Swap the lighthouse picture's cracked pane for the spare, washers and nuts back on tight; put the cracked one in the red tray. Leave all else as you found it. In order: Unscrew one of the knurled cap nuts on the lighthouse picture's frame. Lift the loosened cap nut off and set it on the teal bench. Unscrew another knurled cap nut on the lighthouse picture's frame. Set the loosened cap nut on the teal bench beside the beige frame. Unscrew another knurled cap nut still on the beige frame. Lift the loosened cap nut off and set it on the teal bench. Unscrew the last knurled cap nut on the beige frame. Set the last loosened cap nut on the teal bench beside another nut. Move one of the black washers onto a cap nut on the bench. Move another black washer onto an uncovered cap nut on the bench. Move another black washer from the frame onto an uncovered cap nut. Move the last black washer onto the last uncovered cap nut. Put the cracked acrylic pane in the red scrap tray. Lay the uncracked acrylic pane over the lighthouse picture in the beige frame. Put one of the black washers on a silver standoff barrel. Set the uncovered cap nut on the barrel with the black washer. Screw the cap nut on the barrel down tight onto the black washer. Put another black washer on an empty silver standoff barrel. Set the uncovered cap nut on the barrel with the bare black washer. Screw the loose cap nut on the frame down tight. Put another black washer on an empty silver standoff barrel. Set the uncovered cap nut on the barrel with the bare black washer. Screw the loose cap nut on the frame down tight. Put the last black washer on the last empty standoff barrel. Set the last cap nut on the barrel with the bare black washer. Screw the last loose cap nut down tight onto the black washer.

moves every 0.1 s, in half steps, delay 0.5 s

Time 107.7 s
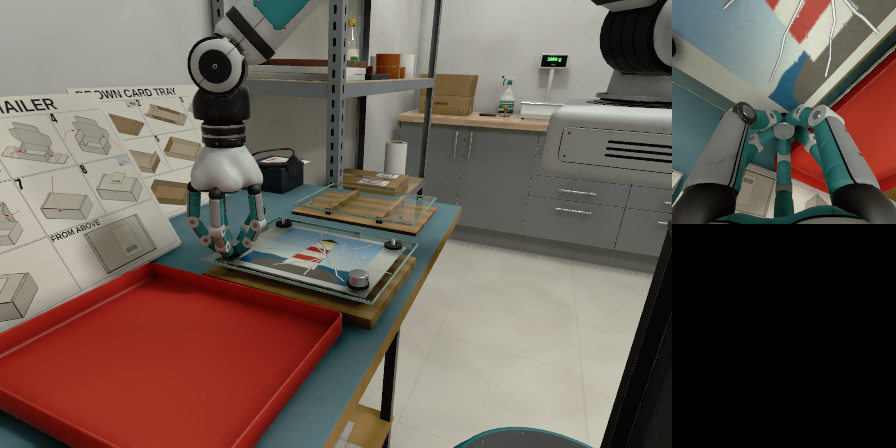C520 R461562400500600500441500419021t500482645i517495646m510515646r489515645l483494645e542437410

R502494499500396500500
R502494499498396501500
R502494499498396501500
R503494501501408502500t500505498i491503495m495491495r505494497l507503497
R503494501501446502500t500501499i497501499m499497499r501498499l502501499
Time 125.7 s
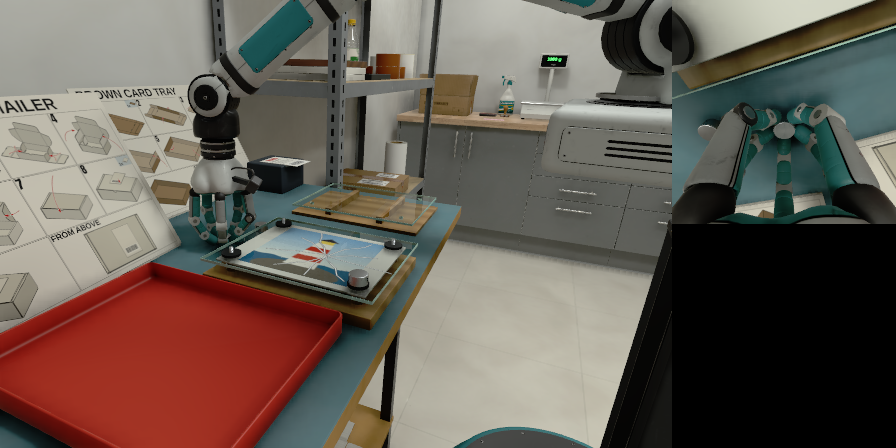C520 R449574437500600500401500511024t500481646i519494647m512516647r488517646l481494647e534454428

R502468499500536500500
R503456501500554500500
R503434501500562500500
R507420496500566500500
R525426479500572500500
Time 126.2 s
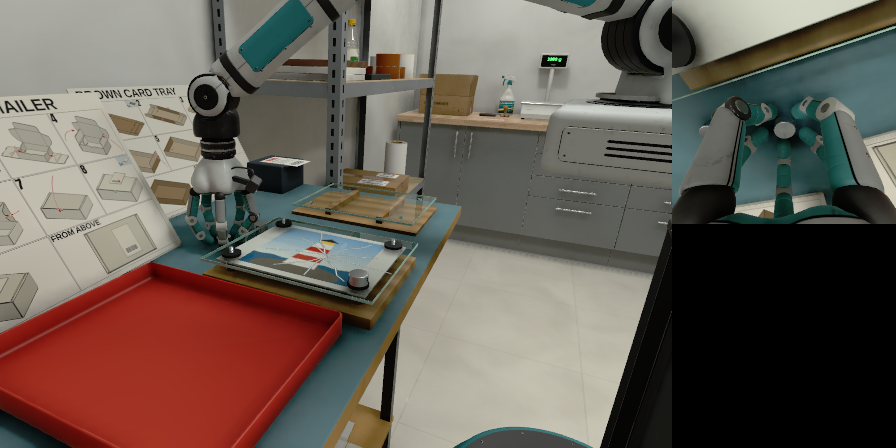C520 R449573437500600500401500513039t500473646i527491646m516523646r484522646l473491646e534453428

R548442456500576500500
R566468436500574500500
R579488425500568500500
R585498420500566500500
R585498420498566501500
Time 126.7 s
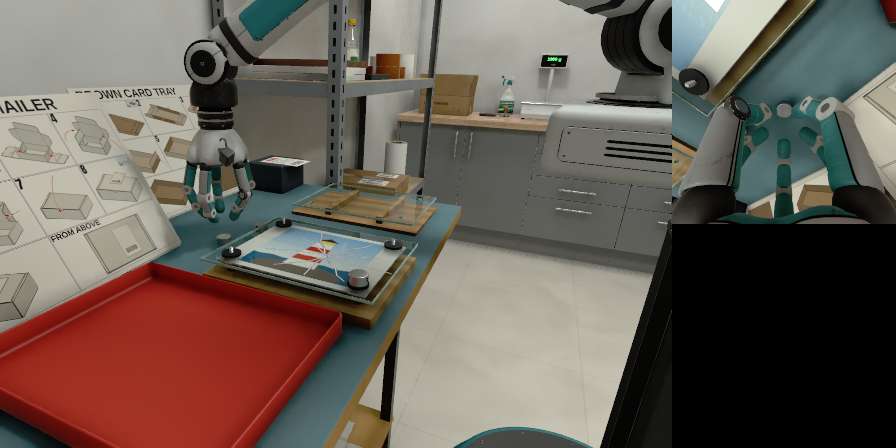C520 R449559436500600500418500558040t500472646i527491646m517523646r484522646l473491646e537444427

R585498420497564499500
R585498420499564498500
R584498418499566498500
R584498418499566498500
R583498421500564500500
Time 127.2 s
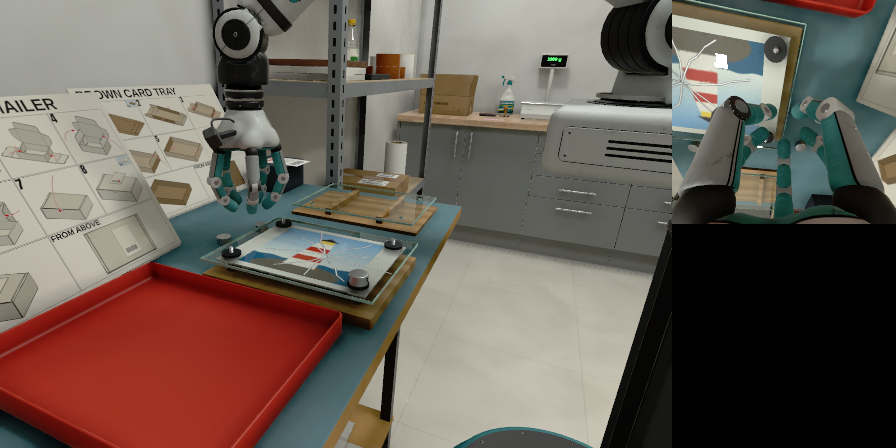C520 R467552419500600501473499596040t500472646i527491646m517523646r484522646l473491646e548426419

R583498421500564500500
R585498420497566499500
R576498429497560499500
R546496457500536500500
R516498488
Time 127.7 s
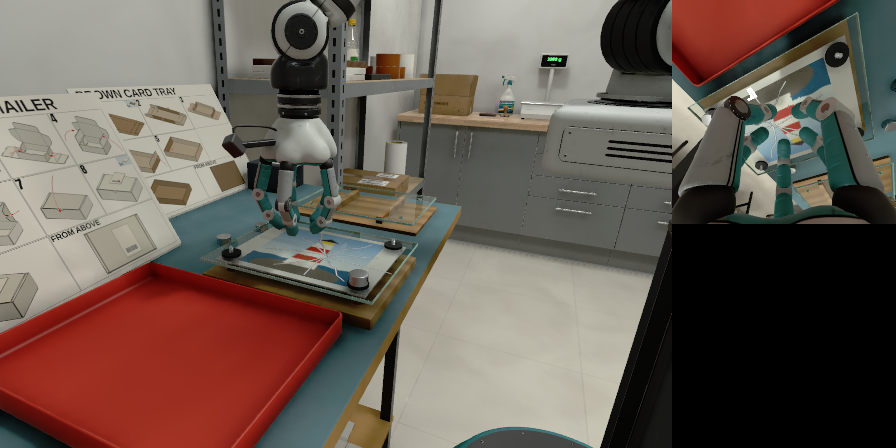C520 R490552396500600500533500594040t500472646i527491646m517523646r484522646l473491646e560416409

hold
hold
hold
R503502501
R500526500
